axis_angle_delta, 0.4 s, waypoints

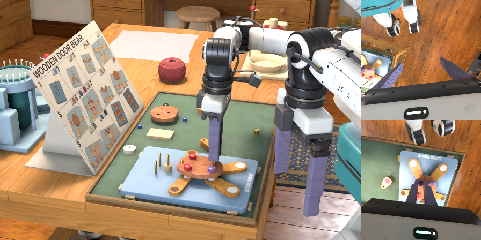R 397 -195 880, 0 0 -100, 44 90 0, 18. L 357 178 1020, 0 0 -100, 0 100 0, 128. Camera 750 1000 1601, -19 -87 -45, -98 21 1

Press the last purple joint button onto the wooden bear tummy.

right position: 0.0 0.0 -0.9; gripper: 0.0
left position: 0.0 0.0 0.0
